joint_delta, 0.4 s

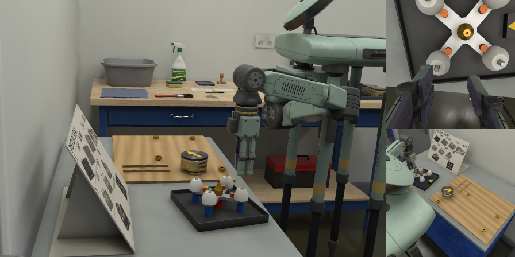R joints -106 107 77 91 -108 -102 6, 500 442 991, 0 0 -100, 9 -100 0, 41. Torso joints 618. Base. Camera 874 1636 1415, -18 -95 -25, -98 18 5

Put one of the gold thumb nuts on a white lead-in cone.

R450529477661436542227499 T501 B500500500
